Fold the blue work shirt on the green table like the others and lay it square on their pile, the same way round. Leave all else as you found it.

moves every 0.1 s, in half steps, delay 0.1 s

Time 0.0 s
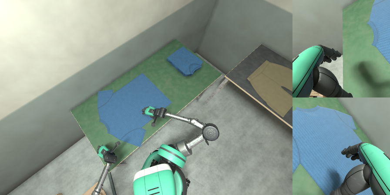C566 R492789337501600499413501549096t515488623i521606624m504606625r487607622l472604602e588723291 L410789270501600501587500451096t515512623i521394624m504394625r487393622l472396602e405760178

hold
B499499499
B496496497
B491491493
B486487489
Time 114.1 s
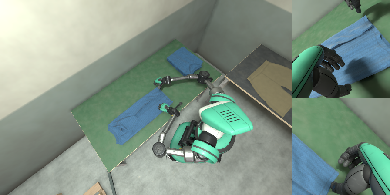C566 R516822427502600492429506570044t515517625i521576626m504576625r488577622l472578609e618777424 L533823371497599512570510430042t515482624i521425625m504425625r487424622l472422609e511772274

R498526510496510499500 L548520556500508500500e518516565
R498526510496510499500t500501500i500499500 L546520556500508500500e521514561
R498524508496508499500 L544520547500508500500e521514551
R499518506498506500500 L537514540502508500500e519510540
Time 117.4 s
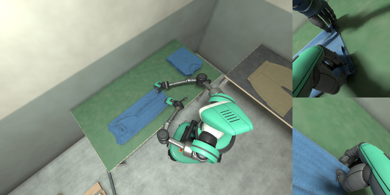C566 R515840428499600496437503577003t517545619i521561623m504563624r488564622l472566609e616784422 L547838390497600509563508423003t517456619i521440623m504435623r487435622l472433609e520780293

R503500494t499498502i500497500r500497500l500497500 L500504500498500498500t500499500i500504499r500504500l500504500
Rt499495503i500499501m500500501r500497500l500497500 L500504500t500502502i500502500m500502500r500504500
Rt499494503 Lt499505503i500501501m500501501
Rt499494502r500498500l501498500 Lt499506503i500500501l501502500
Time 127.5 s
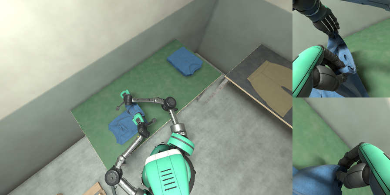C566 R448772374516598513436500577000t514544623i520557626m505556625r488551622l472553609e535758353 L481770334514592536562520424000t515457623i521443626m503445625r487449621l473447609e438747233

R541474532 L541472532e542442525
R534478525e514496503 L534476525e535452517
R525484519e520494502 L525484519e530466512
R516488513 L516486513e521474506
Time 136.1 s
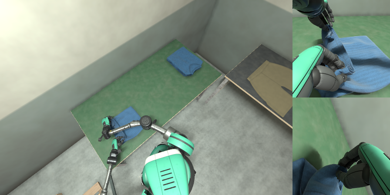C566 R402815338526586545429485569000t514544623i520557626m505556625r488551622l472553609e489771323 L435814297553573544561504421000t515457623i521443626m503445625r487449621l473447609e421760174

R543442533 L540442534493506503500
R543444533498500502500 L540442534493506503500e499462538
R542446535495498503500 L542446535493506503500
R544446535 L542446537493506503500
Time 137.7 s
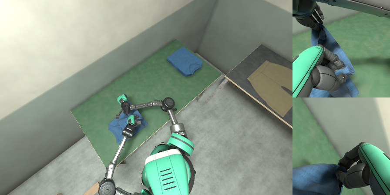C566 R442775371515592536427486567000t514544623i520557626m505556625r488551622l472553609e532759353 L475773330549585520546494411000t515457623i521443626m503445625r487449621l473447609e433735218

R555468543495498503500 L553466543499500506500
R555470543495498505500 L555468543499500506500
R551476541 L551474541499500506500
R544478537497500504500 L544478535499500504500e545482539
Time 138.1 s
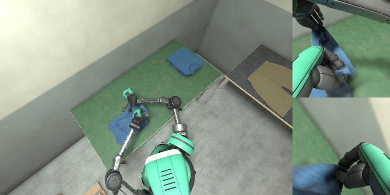C566 R453768380512593533427486567000t514544623i520557626m505556625r488551622l472553609e544757354 L487767339545587518546495411000t515457623i521443626m503445625r487449621l473447609e442731229

R533482527 L533482527499500504500
R525486519498500502500 L524486521
R516490511 L516490511
R507496505 L507496503500500500500
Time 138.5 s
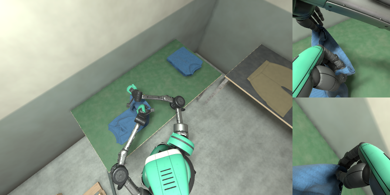C566 R459766385511594532427486567000t514544623i520557626m505556625r488551622l472553609e550758355 L493764344544588518546495411000t515457623i521443626m503445625r487449621l473447609e449729235

hold
hold
hold
hold
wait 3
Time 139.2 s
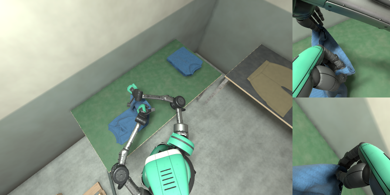C566 R459766385511594532427486567000t514544623i520557626m505556625r488551622l472553609e550758355 L493764344544588518546495411000t515457623i521443626m503445625r487449621l473447609e449729235

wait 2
R498498498 L498500498
R496498497 L496500497 B500499500
R496498497 L494500497 B499498500
R497500495 L495498495 B499497500
R495500495 L497498493 B499496500
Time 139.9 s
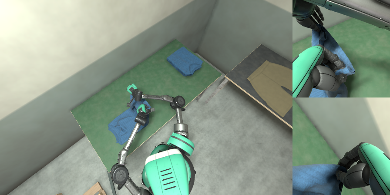C566 R459766385511594532427486567000t514544623i520557626m505556625r488551622l472553609e550757355 L492764344544588518546495411000t515457623i521443626m503445625r487449621l473447609e449729235

R493498493 L495498493 B498495500
R491500492 L491500494 B498495500
R492498490 L491500492 B498494500
R488500489 L490500490 B497493500
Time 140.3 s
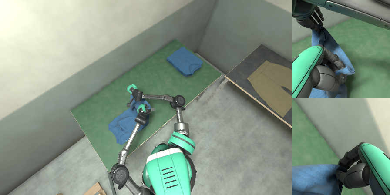C566 R459766385511594532427486567000t514544623i520557626m505556625r488551622l472553609e549757357 L492764344544588518546495411000t515457623i521443626m503445625r487449621l473447609e449729235

R487500491 L488500489 B497492500
R488498489 L488498488 B497492500
R486498487 L486498487 B497492500
R485500485 L484498487 B497491500
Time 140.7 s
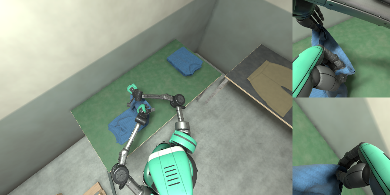C566 R459766385511594532427486567000t514544623i520557626m505556625r488551622l472553609e549757359 L492764344544588518546495411000t515457623i521443626m503445625r487449621l473447609e449729234

R483498484 L483498484 B496490500
R482500486e484494499 L483500484 B496489500
R485498485e486492497 L485500485e489498484 B496489500
R483498484 L481498484e488494479 B496488500
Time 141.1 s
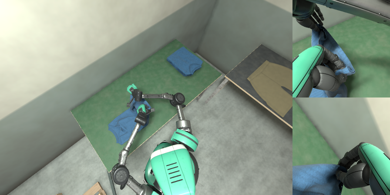C566 R459766385511594532427486567000t514544623i520557626m505556625r488551622l472553609e549756362 L492764344544588518546495411000t515457623i521443626m503445625r487449621l473447609e450729234

R479498484 L481498482 B495488500
R479500482 L479500482498500500500 B495487500
R480500480 L479500482 B495487500
R477498481 L477500481 B495486500
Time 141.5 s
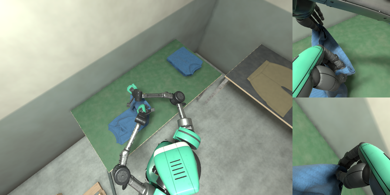C566 R459765384511594532427486567000t514544623i520557626m505556625r488551622l472553609e549756365 L492764344544588517546495411000t515457623i521443626m503445625r487449621l473447609e452729234

R475500481 L477500481 B495486500
R476498479 L478498479 B495485500
R478498479 L476498479 B495485500
R476498479 L476500477 B494485500
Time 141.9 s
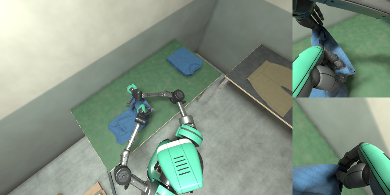C566 R459765385511594532427486567000t514544623i520557626m505556625r488551622l472553609e549755368 L492764344544588517546495411000t515457623i521443626m503445625r487449621l473447609e453730233

R476500479 L476500477 B494485500
R476500477 L474498477 B494484500
R474498477 L476498479e490498476 B495484500
R473500481 L476500479 B494484500
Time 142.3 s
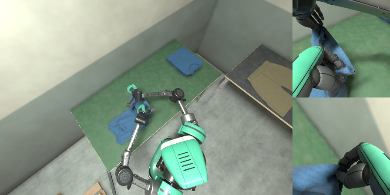C566 R459765384511594532427486567000t514544623i520557626m505556625r488551622l472553609e549755370 L492764344544588517546495411000t515457623i521443626m503445625r487449621l473447609e456731232

R474500479e474490489 L474500479 B494484500
R474498477 L472498476 B494484500
R474496477 L474498475 B494483500
R472500476 L474502477 B494483500
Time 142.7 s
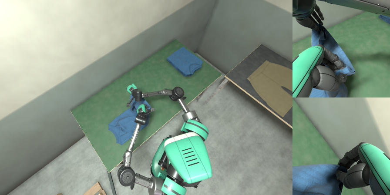C566 R459766385511594532427486567000t514544623i520557626m505556625r488551622l472553609e549754373 L492764344544588518546495411000t515457623i521443626m503445625r487449621l473447609e459732231

R474498479 L474500479 B494484500
R474500479 L474500479 B494484500
R472500476 L472498476 B494483500
R474498477 L474498477 B494484500
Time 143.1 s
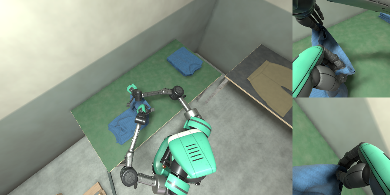C566 R458766385511594532427486567000t514544623i520557626m505556625r488551622l472553609e548753374 L492764344544588518546495411000t515457623i521443626m503445625r487449621l473447609e463734231

R476498479 L476498477 B494484500
R474498477 L476500477 B494484500
R474500477 L476500479 B494484500
R476500479 L476500479 B494485500
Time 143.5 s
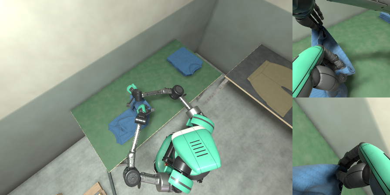C566 R459766385511594532427486567000t514544623i520557626m505556625r488551622l472553609e548752375 L492764344544588517546495411000t515457623i521443626m503445625r487449621l473447609e467736231

R476498479 L476498479 B495485500
R476498479 L476498479 B495485500
R477498481 L476500479e499498475 B495485500
R479500482e483490484 L478500479e498500477 B495486500
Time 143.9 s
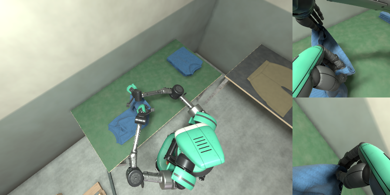C566 R458766385511594532427486567000t514544623i520557626m505556625r488551622l472553609e549751376 L492764344544588518546495411000t515457623i521443626m503445625r487449621l473447609e471737230

R480498480 L480498480 B495487500
R477498481 L479498482 B495487499
R477498481 L479500482 B495487500
R481498484 L481500484 B495488500
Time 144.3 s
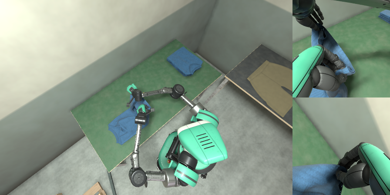C566 R458766385511594532427486567000t514544623i520557626m505556625r488551622l472553609e549750375 L492764344544588518546495411000t515457623i521443626m503445625r487449621l473447609e475739230

R483498484 L481500484 B496488500
R483498484 L483498482 B496489500
R483500484 L483500484 B496489500
R485500485 L485500485 B496490500
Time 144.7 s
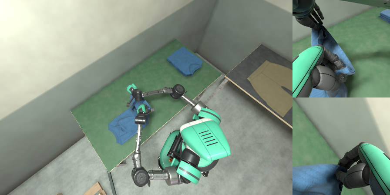C566 R459766385511594532427486567000t514544623i520557626m505556625r488551622l472553609e550749375 L492764344544588518546495411000t515457623i521443626m503445625r487449621l473447609e479740230

R486498487 L486498487 B497491500
R486500489 L486498487 B497492500
R486500487 L486500489 B497492500
R488500489 L488500489 B497492500
